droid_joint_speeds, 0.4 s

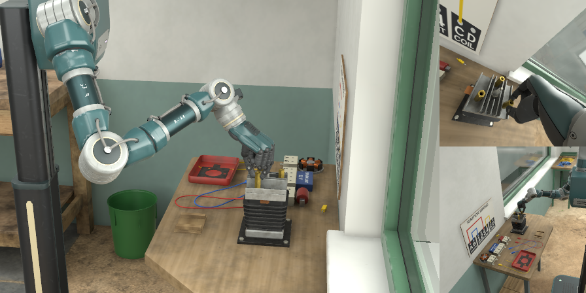R joints 20 34 -33 114 10 -89 57, 514 -171 183, 0 1 -100, 95 -33 0, 2, tips 14 35 123, 16 59 125, 7 45 63, -10 41 57, -22 41 51. Torso joints 877. Base. Camera 475 -1678 829, -3 93 -36, 100 4 0

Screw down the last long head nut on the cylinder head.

[0.12, -0.55, 0.06, -0.33, -0.69, -0.87, 0.87, 1.00, 0.003, 0.000, 0.001, 0.000, 0.000, 0.000, 0.000, 0.000, 0.000, -0.002, 0.002, -0.002, 0.000, 0.000, 0.000, 0.000, 0.000, 0.000, 0.000]
